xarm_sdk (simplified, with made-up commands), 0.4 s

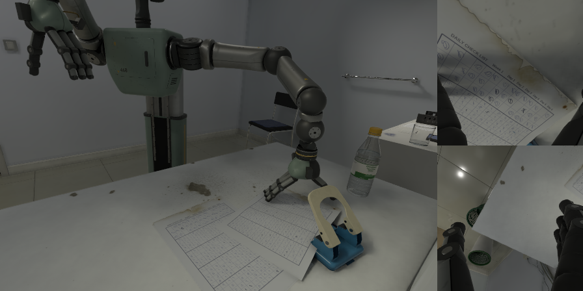R 554 80 1174, 0 0 -100, 0 100 0, 126, tips 0 -75 145, 23 74 147, 0 74 147, -23 74 147. L 335 717 812, 1 4 -100, -21 98 4, 126, tips 0 103 125, 23 -103 129, 0 -103 128, -23 -103 128. Camera 997 614 1206, -91 -24 -34, -27 96 5
right.set_servo_cartesian([554.2, 79.7, 1174.4, -179.9, -0.1, 179.9])
right.set_gripper_position(850)
right.move_thumb(0.0, -75.3, 145.1)
right.move_index(23.0, 73.6, 146.7)
right.move_middle(0.0, 73.6, 146.7)
right.move_ring(-23.0, 73.6, 146.7)
left.set_servo_cartesian([335.5, 716.6, 812.1, 177.9, 0.8, -168.0])
left.set_gripper_position(850)
left.move_thumb(0.0, 102.8, 124.5)
left.move_index(23.0, -102.9, 128.8)
left.move_middle(0.0, -103.1, 127.9)
left.move_ring(-23.0, -102.7, 128.2)

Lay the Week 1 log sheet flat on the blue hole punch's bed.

right.set_servo_cartesian([554.4, 79.9, 1174.4, -179.8, -0.1, 180.0])
left.set_servo_cartesian([334.7, 713.1, 810.2, 177.0, 0.9, -167.3])
left.move_thumb(0.0, 103.0, 124.4)
left.move_index(23.0, -103.9, 123.3)
left.move_middle(0.0, -102.9, 127.5)
left.move_ring(-23.0, -101.5, 128.5)
